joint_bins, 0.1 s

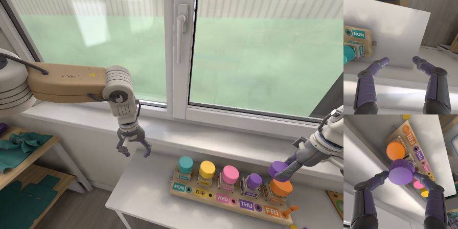R joints 118 59 -116 116 -73 8 15, 377 -354 215, 13 10 -99, -65 76 -1, 54, tips 0 -35 146, 0 35 146. L joints 107 12 -114 83 -71 18 71, 436 156 183, 0 0 -100, 0 100 0, 54, tips 0 35 146, 0 -35 147. Torso joints 517. Base. Camera 107 2 639, 79 4 -61, 5 -100 0

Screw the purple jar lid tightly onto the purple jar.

120 120 129 129 133 122 136 79 128 128 128 128 128 128 128 128 128 128 128 128 128 108 128 128 128 128 128 128 128 128 128 128
